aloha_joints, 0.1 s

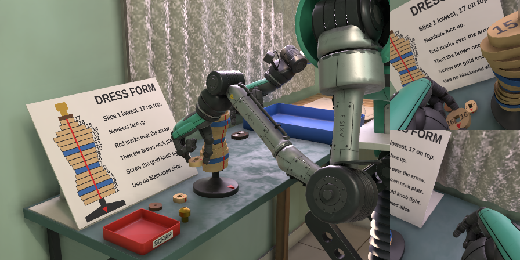R joints 53 57 -70 127 34 -57 82, 436 -71 141, -1 39 -92, 100 2 0, 30, tips 15 16 124, 15 78 126, 6 43 74, -10 40 66, -21 39 60. L joints -10 18 1 140 14 -87 31, 380 214 125, 0 -21 -98, -97 -23 5, 16, tips 15 -25 124, 16 -68 125, 6 -43 70, -10 -40 62, -21 -40 56. Torso joints 281. Camera -295 1054 496, 60 -75 -27, -78 -62 -2
[-0.183, 0.320, 0.018, 2.444, 0.236, -1.518, 0.549, 0.17, 0.015, -0.025, 0.124, 0.016, -0.068, 0.125, 0.006, -0.043, 0.070, -0.010, -0.040, 0.062, -0.021, -0.040, 0.056, 0.933, 1.003, -1.228, 2.225, 0.593, -1.001, 1.427, 0.31, 0.015, 0.016, 0.124, 0.015, 0.078, 0.126, 0.006, 0.043, 0.074, -0.010, 0.040, 0.066, -0.021, 0.039, 0.060, 0.281]

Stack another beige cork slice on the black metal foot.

[0.010, 0.340, 0.036, 2.475, 0.374, -1.743, 0.526, 0.02, 0.016, -0.036, 0.121, 0.017, -0.056, 0.122, 0.006, -0.043, 0.067, -0.010, -0.040, 0.059, -0.021, -0.040, 0.054, 0.932, 1.004, -1.227, 2.225, 0.594, -1.001, 1.426, 0.31, 0.015, 0.017, 0.124, 0.015, 0.078, 0.126, 0.006, 0.044, 0.074, -0.010, 0.040, 0.066, -0.021, 0.039, 0.060, 0.281]
